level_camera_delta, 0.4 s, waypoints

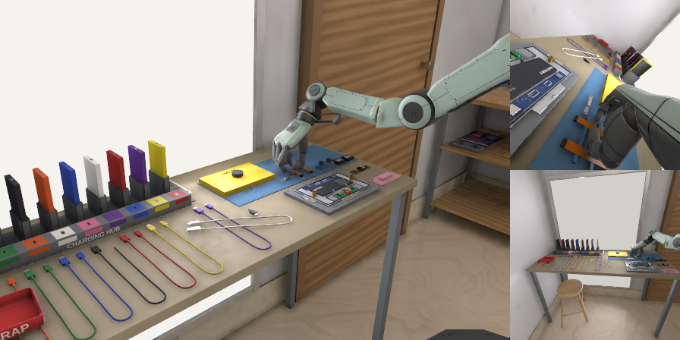R 122 580 1342, -3 100 -3, -78 -4 -63, 6, tips 22 38 129, 24 74 131, 8 52 89, -13 48 80. Base. Camera 1388, 1 39 92, 100 -1 0

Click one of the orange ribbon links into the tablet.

R500504500500500500501t500501500i500500500m500500500r500500499 B500500500
